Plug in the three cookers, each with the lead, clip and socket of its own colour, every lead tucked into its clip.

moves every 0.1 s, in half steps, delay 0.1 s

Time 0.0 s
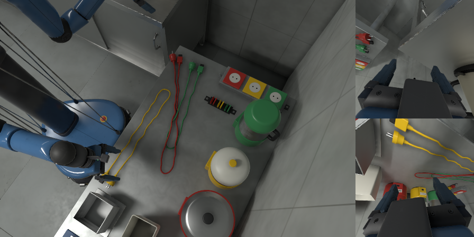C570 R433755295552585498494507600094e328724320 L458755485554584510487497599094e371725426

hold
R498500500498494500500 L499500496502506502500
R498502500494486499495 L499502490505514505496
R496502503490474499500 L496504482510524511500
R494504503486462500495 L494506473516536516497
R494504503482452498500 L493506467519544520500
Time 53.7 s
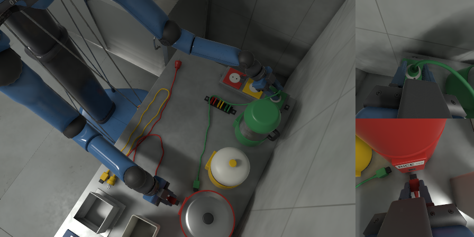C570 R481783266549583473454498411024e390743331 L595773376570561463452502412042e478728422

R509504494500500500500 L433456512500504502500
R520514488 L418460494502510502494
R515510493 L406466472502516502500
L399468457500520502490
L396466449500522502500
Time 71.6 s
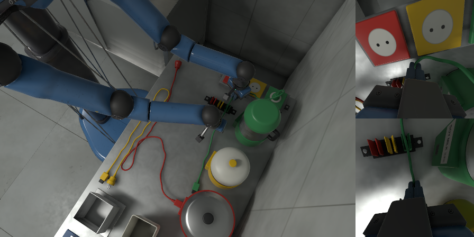C570 R531788343521597513586488451005e440715340 L552789378500600500558500418006e480724413

R497520494 L503520506
R497518496 L501518506
R499512496 L503510504500510500500
R500504498 L504504501500520500500
R500500498 L504500499502534498500
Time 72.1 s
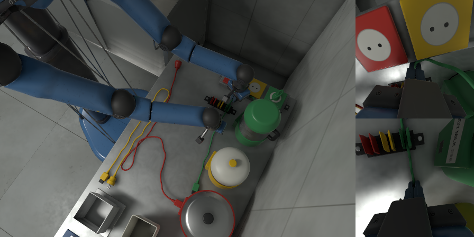C570 R531792343521597513586488451005e442713340 L552793378499600499554500416006e481723412

R502500498 L504500497502546498500
L505500495502556500500
L505500491500560500500
R500500500 L504498489500562500500
L504498489500562500500
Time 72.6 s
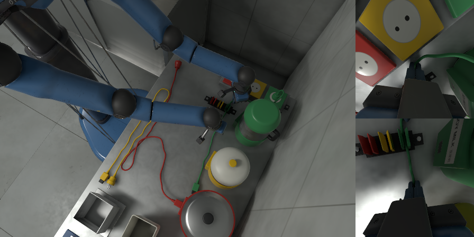C570 R531792342521597513586488451005e443712340 L554793375500600500505500400006e483720410

R502498500 L504500489500558500500
R502498500500500500521 L505500491502550500500
L503498493502536500500
R500496500500500500526 L502500498500524500517
R496480499 L500500500500514500500
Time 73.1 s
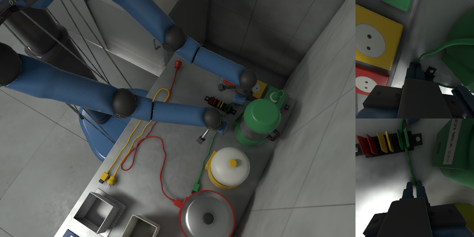C570 R532792342520597512586488451021e443712340 L555793373500600500467500406006e485718408

R491462497500500500506 L500496500500504500521
R489450496 L496480503
R489442494 L495460505500500500522
R489440494 L490446510500500500500
R489448496 L486440515
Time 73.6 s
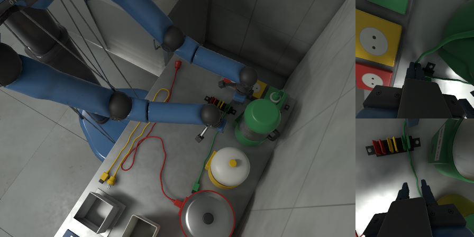C570 R530780341521597512586488451034e438717340 L554788373500600500463500407009e484719409

R494468499 L484442515
L486450513
L491472508
hold
hold
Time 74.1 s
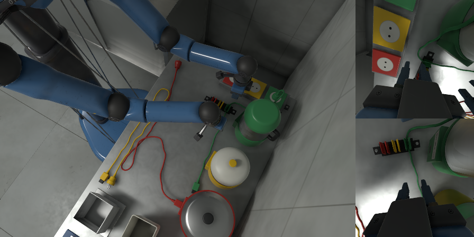C570 R528774341520597512586488451034e437719340 L551776377500600500463500407028e480724412

hold
R493494495500510498500
R484488491499522496500
R475482486499534494500 L498498500
R466476481497546492500
